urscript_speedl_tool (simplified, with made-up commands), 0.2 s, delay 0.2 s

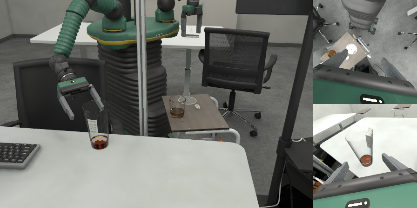R -258 517 984, 53 50 -68, -79 0 -62, 110. L 189 364 1607, 0 100 0, 74 0 68, 110. Base. Camera 1390, 0 44 90, 100 0 0

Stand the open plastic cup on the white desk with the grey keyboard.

right: speedl(in_tool([-0.015, 0.000, -0.038, 0.00, 0.00, 0.00]), a=5)
right: rq_move(0)
left: speedl(in_tool([0.000, 0.000, 0.000, 0.00, 0.00, 0.00]), a=5)
left: rq_move(1)
set_base([0.000, 0.000, 0.00])
